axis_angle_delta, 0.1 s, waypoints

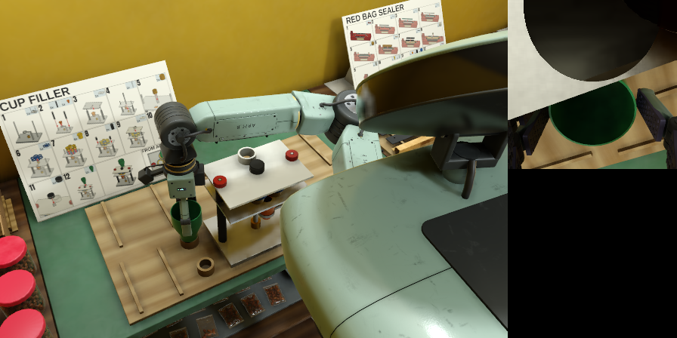R 595 206 105, 0 0 -100, -97 26 0, 82. Base. Camera -91 338 864, 68 -29 -67, -38 -93 2

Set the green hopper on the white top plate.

position: 0.0 0.0 -0.4; rotation: 0.67 -0.36 -0.65 0.4; gripper: 4.2
base: 0.0 0.0 0.0
